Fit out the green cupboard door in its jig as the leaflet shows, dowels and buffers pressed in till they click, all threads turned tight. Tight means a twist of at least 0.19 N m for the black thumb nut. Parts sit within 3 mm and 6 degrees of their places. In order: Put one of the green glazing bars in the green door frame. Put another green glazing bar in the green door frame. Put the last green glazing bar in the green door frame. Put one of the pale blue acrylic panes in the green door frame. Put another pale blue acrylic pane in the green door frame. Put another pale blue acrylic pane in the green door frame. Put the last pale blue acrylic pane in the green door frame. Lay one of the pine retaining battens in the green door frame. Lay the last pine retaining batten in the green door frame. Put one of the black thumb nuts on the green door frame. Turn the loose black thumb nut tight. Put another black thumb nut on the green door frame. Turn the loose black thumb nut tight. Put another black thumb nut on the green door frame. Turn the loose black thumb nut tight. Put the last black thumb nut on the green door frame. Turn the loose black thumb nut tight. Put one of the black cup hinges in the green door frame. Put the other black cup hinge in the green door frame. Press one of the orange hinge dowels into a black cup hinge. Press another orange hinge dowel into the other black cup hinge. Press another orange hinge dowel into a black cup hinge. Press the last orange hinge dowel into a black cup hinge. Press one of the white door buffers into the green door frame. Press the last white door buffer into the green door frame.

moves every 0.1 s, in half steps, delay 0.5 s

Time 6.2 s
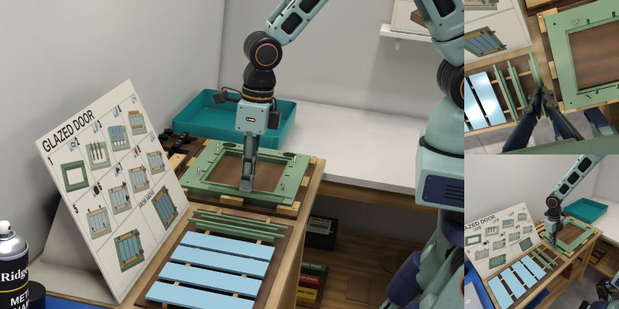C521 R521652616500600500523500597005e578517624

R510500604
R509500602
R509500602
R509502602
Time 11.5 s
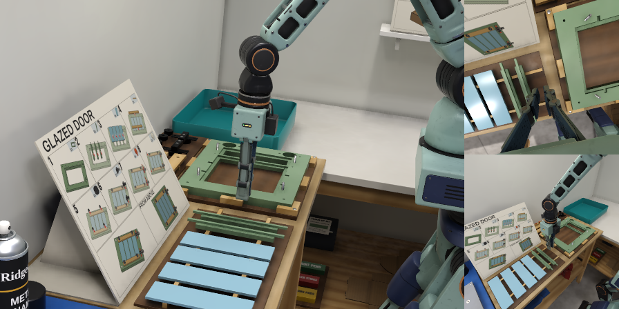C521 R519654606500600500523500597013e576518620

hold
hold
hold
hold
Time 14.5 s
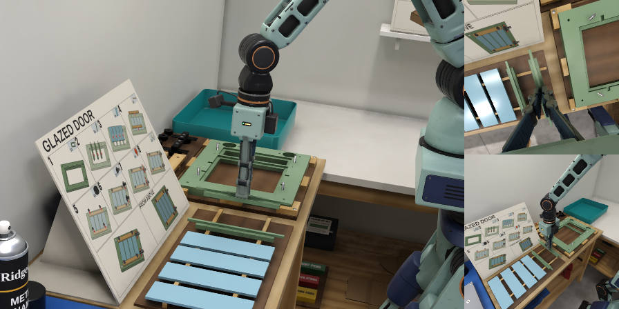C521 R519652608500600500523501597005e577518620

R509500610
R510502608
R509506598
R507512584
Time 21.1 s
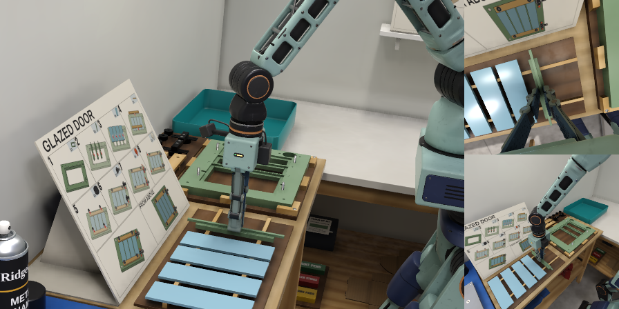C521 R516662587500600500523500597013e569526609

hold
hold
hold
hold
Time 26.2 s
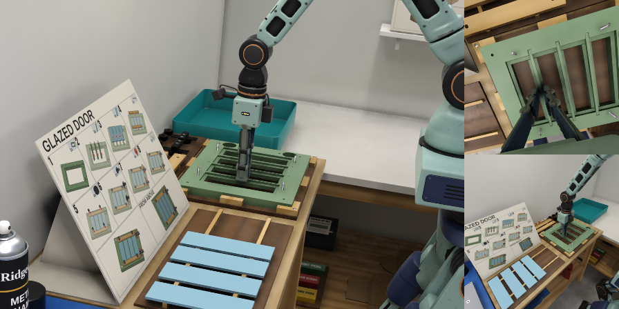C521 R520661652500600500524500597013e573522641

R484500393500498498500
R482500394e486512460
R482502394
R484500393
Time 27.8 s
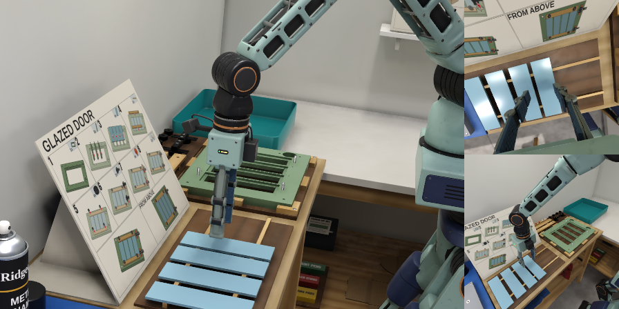C521 R507654567500600500522500598059e568530600

R487508411
R490520437
R495528466
R496520488
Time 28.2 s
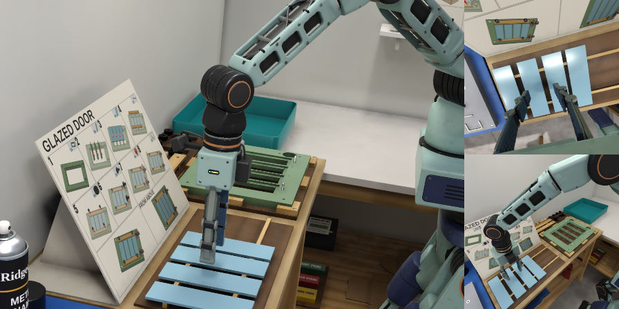C521 R504654543501600500522500598059e565541588

R497508496
hold
hold
hold
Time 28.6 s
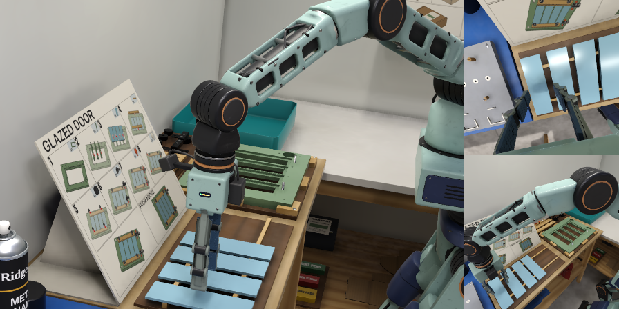C521 R501656525501600500522499598059e563554577

hold
hold
R498510500502502500500
R498520500
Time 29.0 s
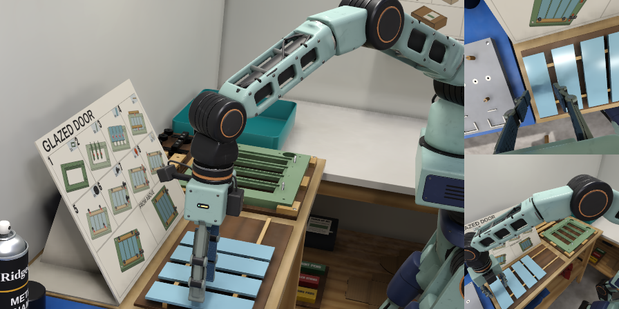C521 R501659523500600500522500598059e563557576

R500524500500502500500
R500518500
R500510502
R498506500
hold
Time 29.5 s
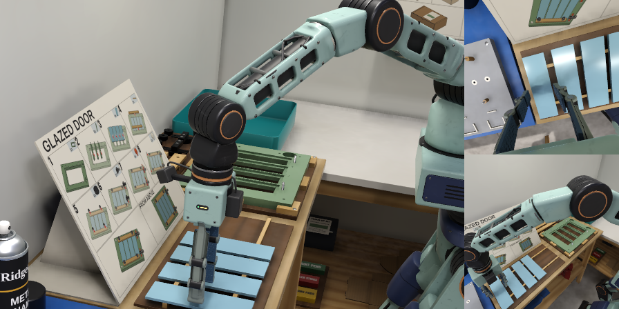C521 R500661523501600500522500597059e562557576

hold
R500500500500500500490
hold
hold
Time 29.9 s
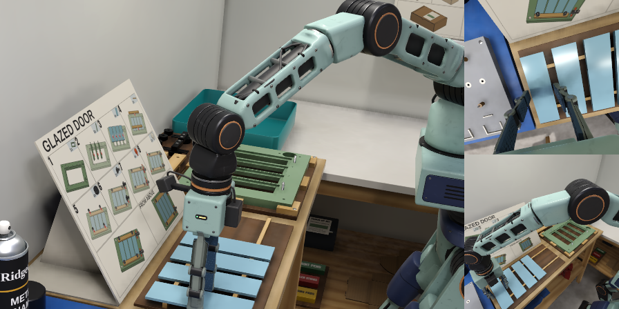C521 R500664523501600500523500597059e562559575

hold
hold
R500500500500500500495
hold
hold
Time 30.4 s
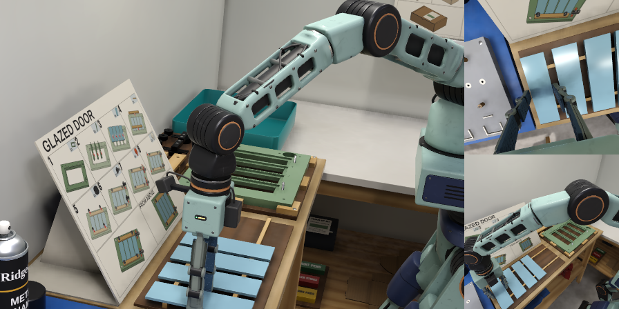C521 R500664523500600500523500597053e562560575

R500478502
R501456508
R506448538
R510456569
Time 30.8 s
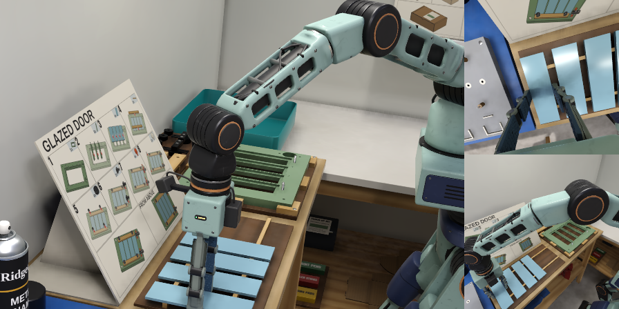C521 R500664523500600500523500597052e562560575

R516472593
R518490606
R519500610
R518500608
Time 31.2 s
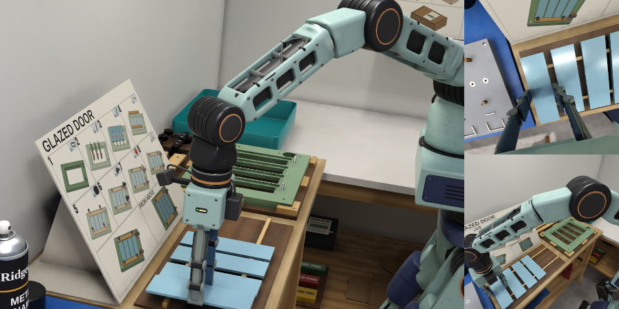C521 R500660524500600500523500597052e563556576

R518500606
R518500608
R518498608
R520498608
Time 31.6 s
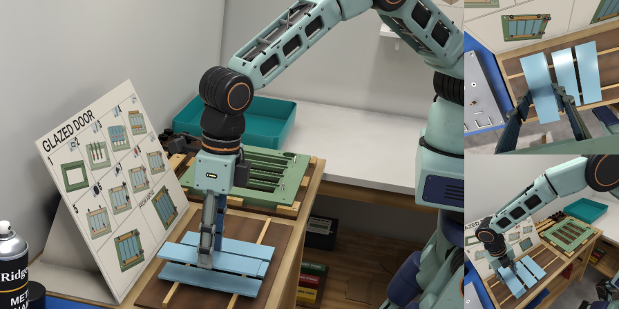C521 R503653542500600499523501597052e566540588

R521500610
R518500606
R518500608
R518500608
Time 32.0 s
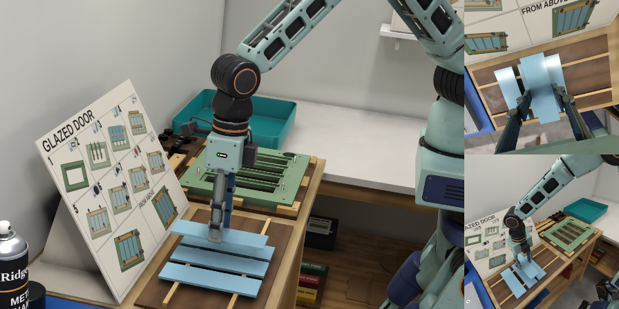C521 R508654566500600499523501597052e569529600

R518500606
R518500608
R518498608
R518498606
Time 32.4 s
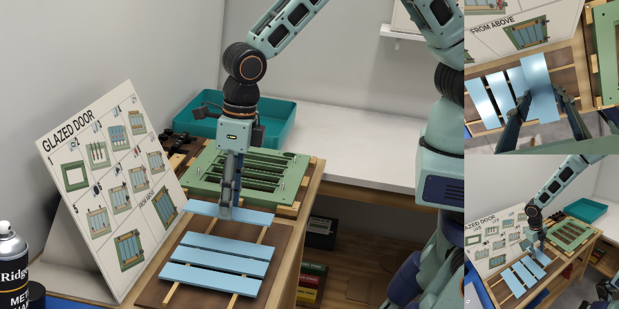C521 R512653590500600499523501597052e572523612

R518500606
R520500608
R518500608
R518498606
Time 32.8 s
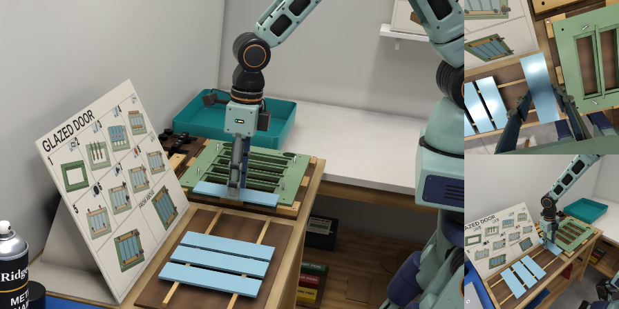C521 R516653614500600499523501597052e575519623

R520500608
R520500608
R518500606
R518500606
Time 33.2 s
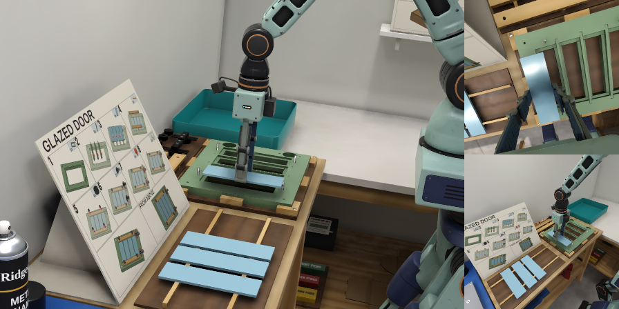C521 R520653638500600499523501597052e578517634

R518502603
R516506593
R512520563
R505530534
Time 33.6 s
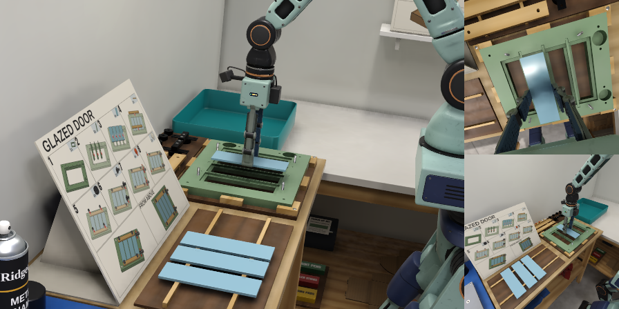C521 R525653662500600499523501597052e580517645

R502524514
R501510504
hold
R500502498
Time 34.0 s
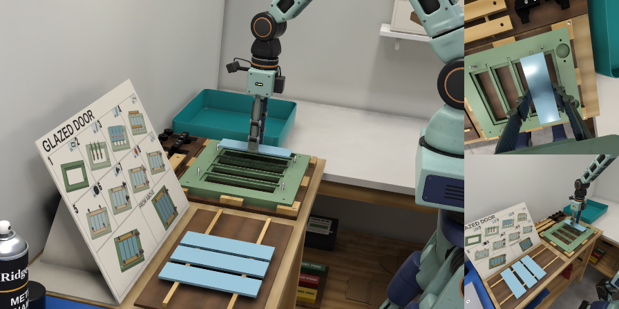C521 R528654684500600499523501597052e581520656

hold
hold
hold
hold
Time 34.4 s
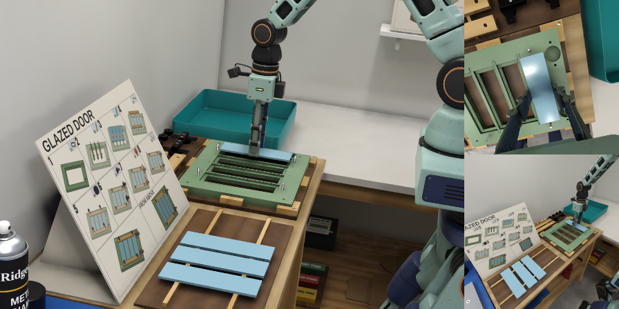C521 R529659689500600499523501597052e579523659

hold
R500504500
R500510500
R500510500
R500508500
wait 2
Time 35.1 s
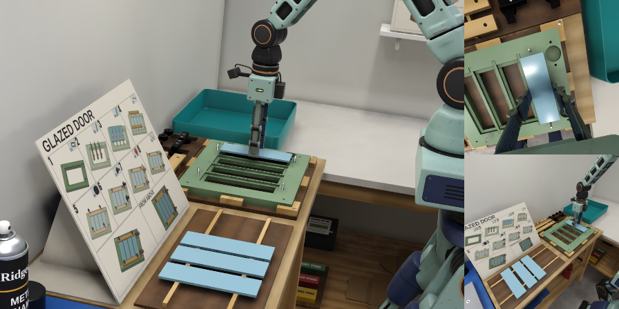C521 R529659689500600499523501597052e579523659

R500500500
hold
R500500500500500500510
R500500500500500500509
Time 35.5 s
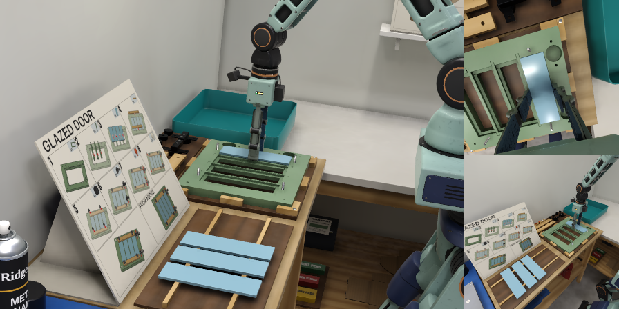C521 R529661689500600499523501597052e578524660

hold
hold
hold
hold
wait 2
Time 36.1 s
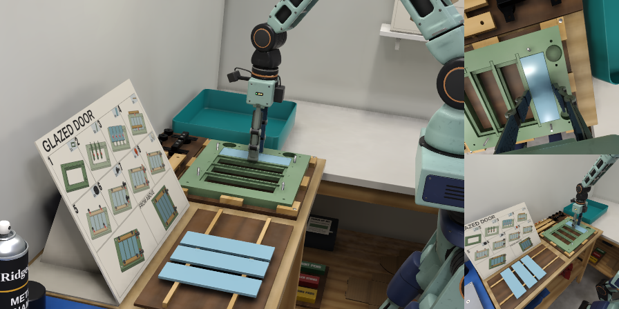C521 R529661689500600499523501597061e578524660

R500480500
R499462492500500500495
R494464458
R486476423
R483488403
R482496397
R482500397
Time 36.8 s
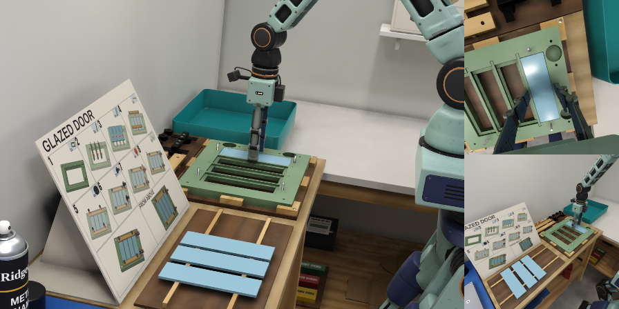C521 R529660689500600499523501597061e579523659

R482500397
R484502397
R482500397
R482500395
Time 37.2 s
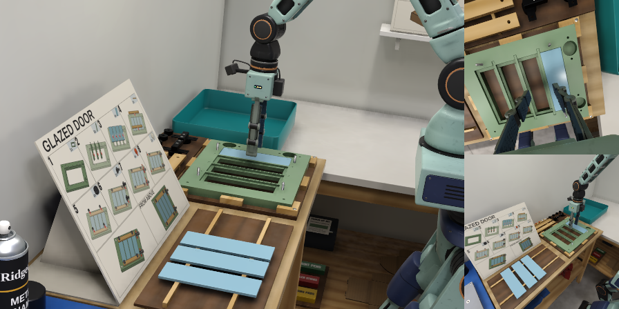C521 R527654674500600500523500597056e581519650

R482500397
R482502397
R482500395
R482500397
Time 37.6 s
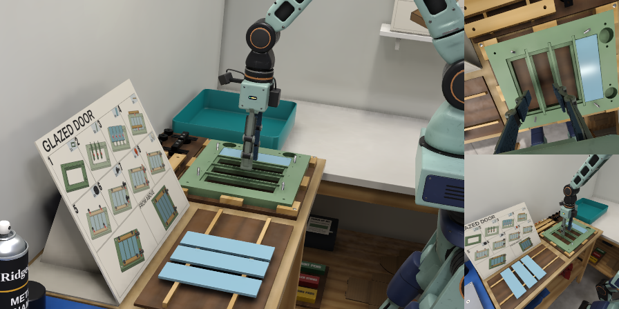C521 R523654652500600500523500597056e579517640

R482500397
R482500397
R482500397
R482500397
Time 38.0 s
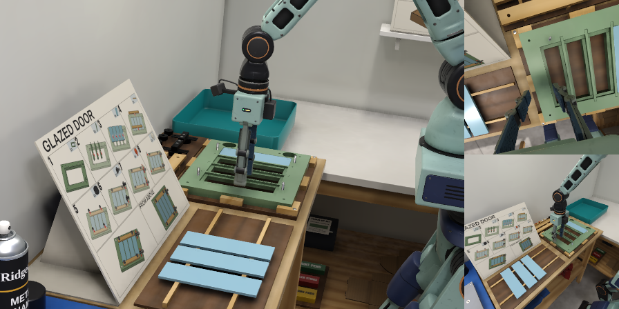C521 R519654629500600500523500597056e577518629

R482500395
R482502397
R484500397
R482500397
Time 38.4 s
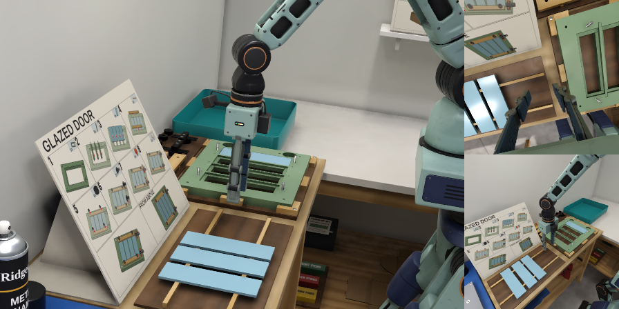C521 R515654606501600500523500597056e574520618

R482500397
R482500395
R483500399
R485502403
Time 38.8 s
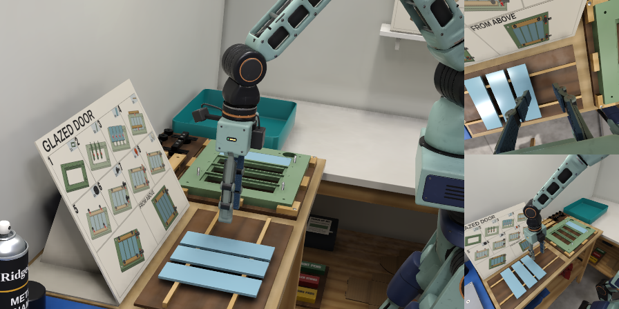C521 R511654583501600500523499597056e571525607

R487506413
R489518439
R493530467
R496524486
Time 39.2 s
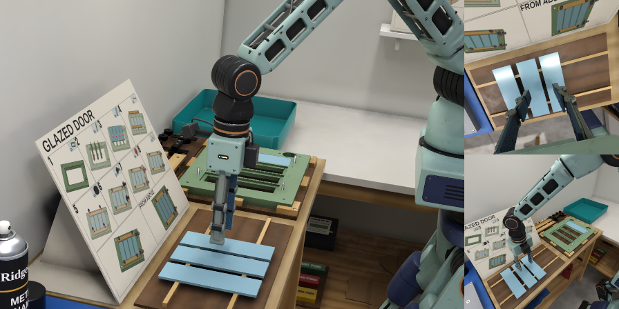C521 R507654560501600501523499597056e568532596

R499510496
hold
R500500502
R500502500
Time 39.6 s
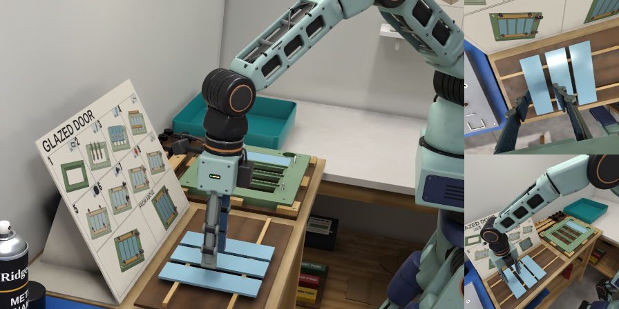C521 R505656542501600501523499597056e566541586

hold
hold
hold
hold
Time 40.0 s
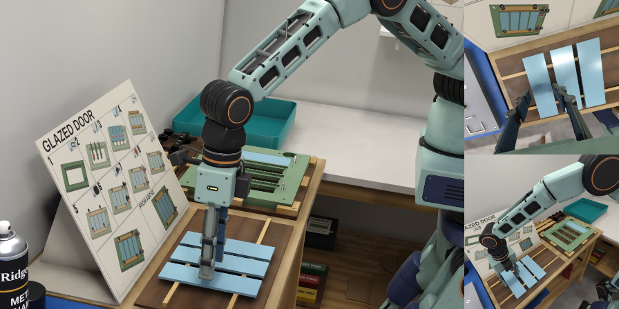C521 R504659540500600500523500597056e565544585

R502510500
R502518500
R500522500
R500520500
R500512500
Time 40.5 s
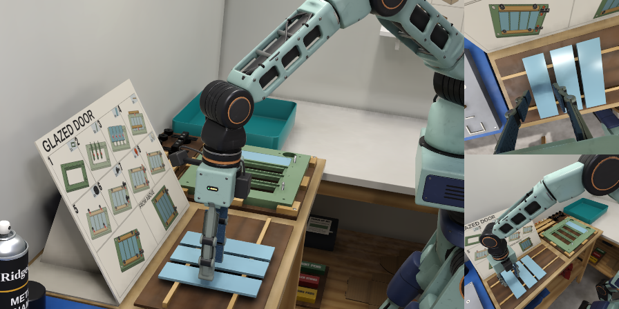C521 R504659540500600500523500597056e565544585

hold
R500502500
R500502500500500500492
hold
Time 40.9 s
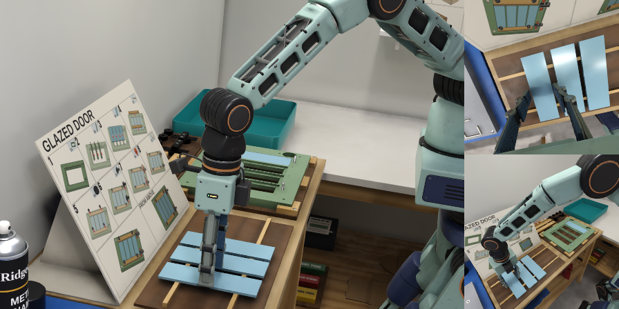C521 R504663540501600500523500597056e564545584

hold
hold
hold
hold
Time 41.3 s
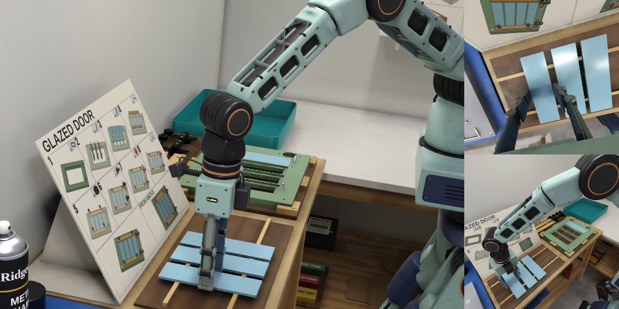C521 R504664540500600500523500597056e564546584

R500480500
R501460506
R505448534
R510452563
R513470587
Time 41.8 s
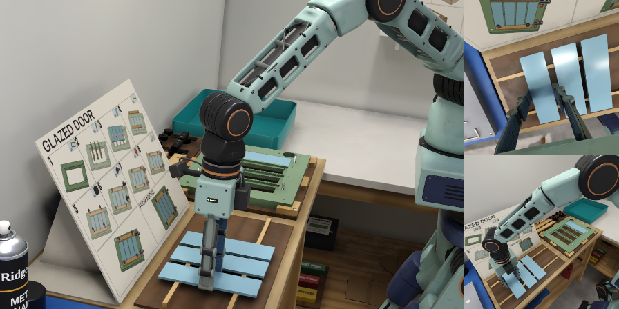C521 R504664540501600500523500597052e564546584

R515490601
R516500605
R516500603
R517500601
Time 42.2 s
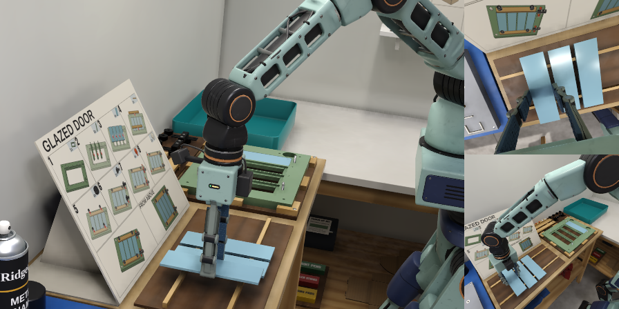C521 R505657543500600500523500597052e566541587

R518500603
R516500603
R516500603
R516500603
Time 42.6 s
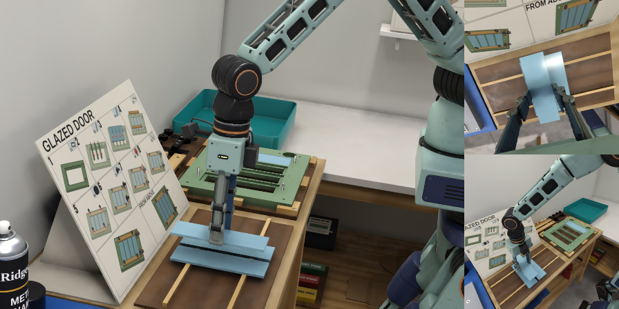C521 R508653564500600499523501597052e569530598

R518500603
R518500603
R516500603
R516498603
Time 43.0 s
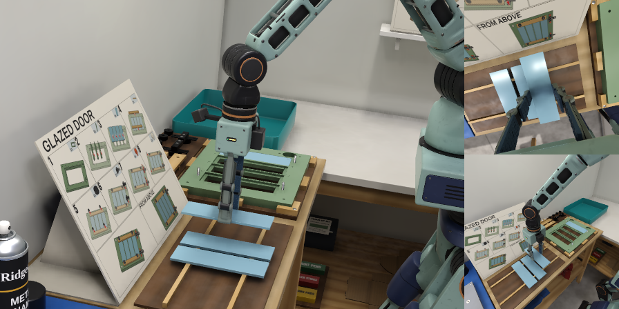C521 R512653587500600499523501597052e572523609

R518498603
R518500603
R518500603
R516500605
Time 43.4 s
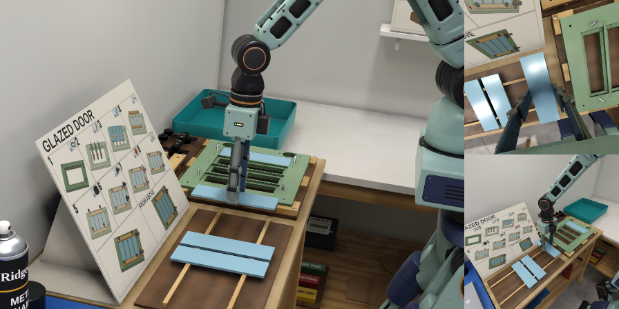C521 R515654609500600499523501597052e575519620

R516500603
R516500603
R517500601
R516502595
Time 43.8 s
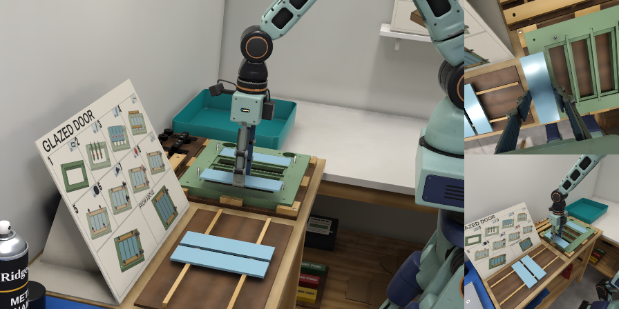C521 R519653632500600499523501597052e577517631

R513508585
R509520557
R504530530
R501524510
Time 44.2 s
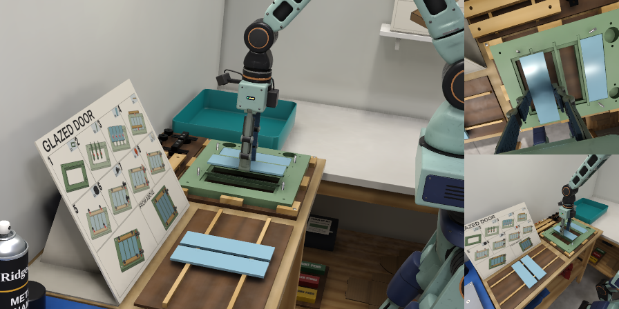C521 R523653655500600499523501597052e579517641

R501510504
R500502500
hold
hold
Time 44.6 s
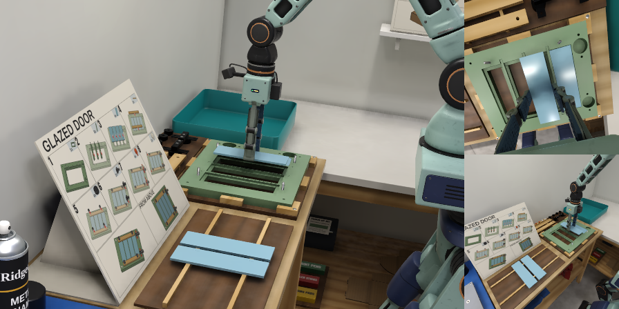C521 R526656673500600499523501597052e579520650

hold
R500500500
hold
hold
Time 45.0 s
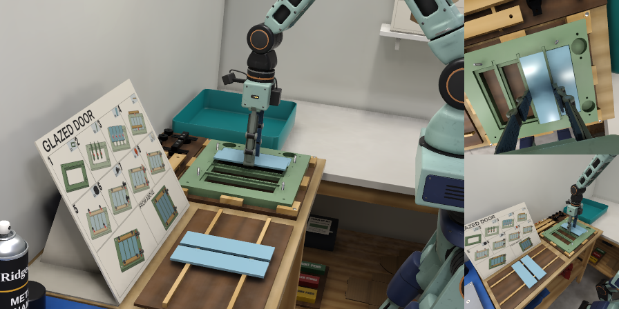C521 R526659674500600500523500597052e577521651

R500504500
R500510500
R500510500
R500508500
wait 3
R502500500500500500510
